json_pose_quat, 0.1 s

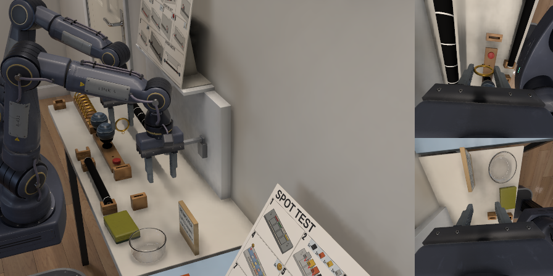R 392 -407 180, -1 0 -100, -100 -1 1, 50. L 386 -33 156, 0 0 -100, -100 -2 0, 46. Base. Camera 32 -1609 954, 33 82 -47, 92 -38 -2
{"right": {"position": [0.392, -0.407, 0.180], "rotation": [0.002, 0.711, -0.703, -0.003], "gripper": 0.050}, "left": {"position": [0.386, -0.033, 0.156], "rotation": [0.002, -0.714, 0.700, 0.001], "gripper": 0.046}, "base": [0.000, 0.000, 0.000]}

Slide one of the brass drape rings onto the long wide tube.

{"left": {"position": [0.389, -0.102, 0.153], "rotation": [0.001, -0.714, 0.701, -0.003], "gripper": 0.040}}
